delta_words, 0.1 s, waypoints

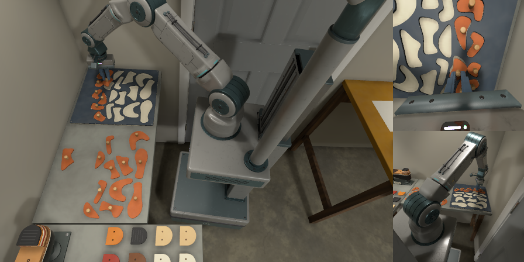R -377 829 825, -1 100 -1, -99 -1 -13, 11. Base. Camera 1687, 7 84 54, 100 -8 0

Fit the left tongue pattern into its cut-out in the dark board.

R right 2 down 16 close 11 B500500500
